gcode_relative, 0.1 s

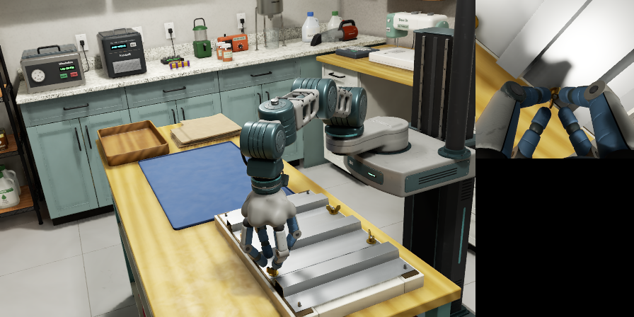R 630 376 81, 0 0 -100, 1 100 0, 22, tips 0 -21 158, 21 0 157, 0 20 157, -21 0 157. Base. Camera 953 1156 650, -30 -88 -37, -93 36 -9

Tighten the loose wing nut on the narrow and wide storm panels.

G91 G1 X0.2 Y-0.1 Z0.4 A0.0 B0.0 C11.8 S22.0
